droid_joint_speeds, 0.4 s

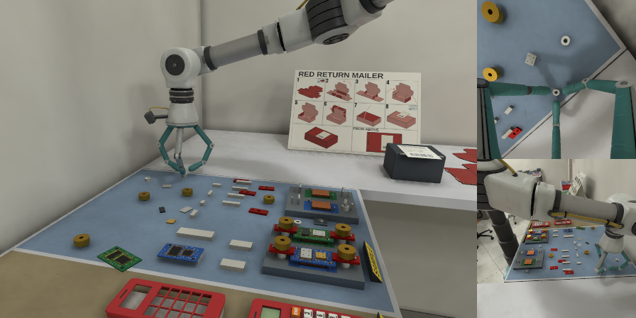R joints 62 47 -74 49 -101 73 -102, 619 -421 -6, 0 1 -100, 23 -97 -1, 24, tips 0 -18 168, 16 9 167, -16 9 168. Torso joints 492. Base. Camera 308 315 298, 21 -93 -30, -97 -22 2

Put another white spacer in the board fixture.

[-0.04, -0.03, 0.00, -0.06, 0.00, -0.05, -0.03, 0.86, 0.000, 0.000, 0.000, 0.000, 0.000, 0.000, 0.000, 0.000, 0.000, 0.000, 0.000, 0.000, 0.000]
